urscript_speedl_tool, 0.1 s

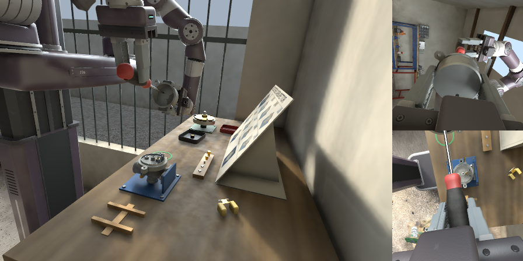R -127 35 438, 6 97 22, 96 0 -26, 33. L -81 105 609, -26 -31 -92, 9 -95 30, 70. Base. Camera 325, 3 32 95, 100 -9 0

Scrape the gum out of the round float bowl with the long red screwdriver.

speedl(in_tool([0.049, 0.004, 0.026, 0.00, 0.00, 0.00]), a=5) # right
rq_move(255) # right
speedl(in_tool([0.000, 0.000, 0.000, 0.00, 0.00, 0.00]), a=5) # left
rq_move(92) # left
set_base([0.000, 0.000, 0.00])
